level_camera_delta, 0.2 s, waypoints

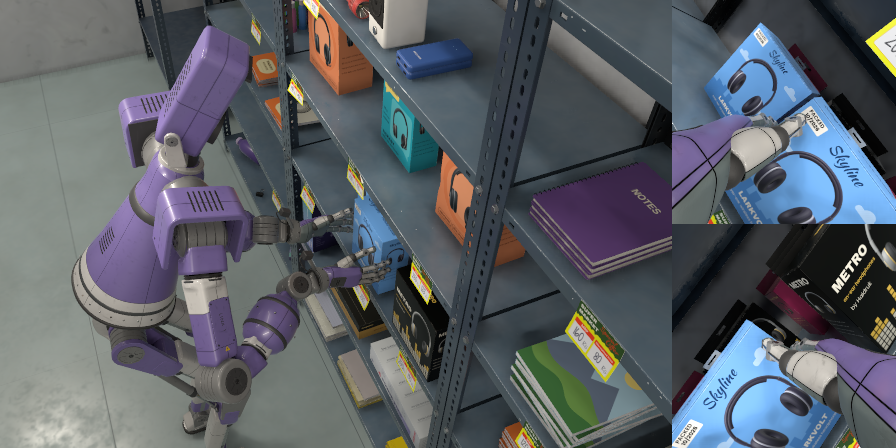R 46 1328 1225, 26 18 95, 93 21 -29, 36, tips 68 88 87, 32 134 106, 5 143 113, -21 135 107. L 30 1328 1272, 88 19 -43, -40 -20 -90, 36, tips 69 -88 86, 32 -134 106, 5 -143 113, -22 -135 107. Base. Camera 1467, 0 71 71, 100 0 0

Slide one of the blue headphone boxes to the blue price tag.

R497495504501498500485t500500500i500493505m501495504r500494504 L501496495499502499485t500500500i500507506m501504503r501507505
